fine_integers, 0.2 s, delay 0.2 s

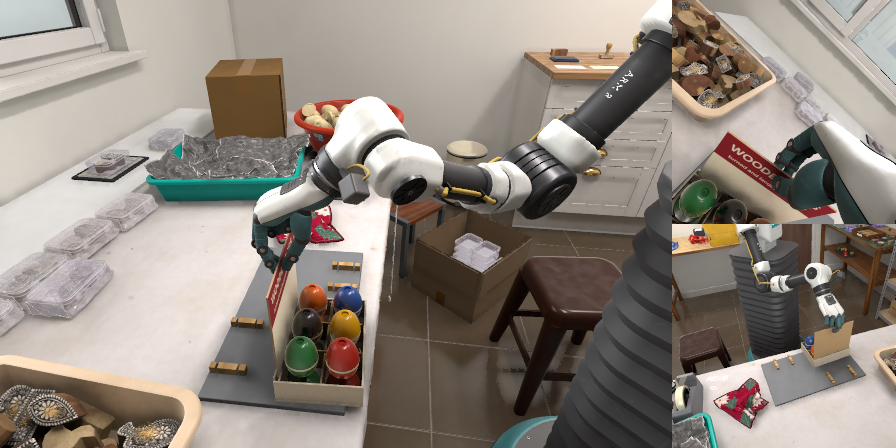R 557 -426 198, 9 -6 -99, 79 -60 11, 0, tips 15 40 124, 23 53 125, 6 52 125, -10 42 56, -22 42 51. Base. Camera 759 5 546, -49 -70 -52, -81 58 -2
55696,-42595,19798,27264,13598,748,0,1504,4025,12369,2346,5336,12465,604,5238,12515,-1047,4246,5570,-2205,4225,5092,0,0,0

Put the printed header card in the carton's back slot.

56593,-41911,19325,27103,13561,131,0,1694,5616,11748,2178,4688,12216,541,4530,12153,-1069,4273,5542,-2150,4182,5121,28,-2,0
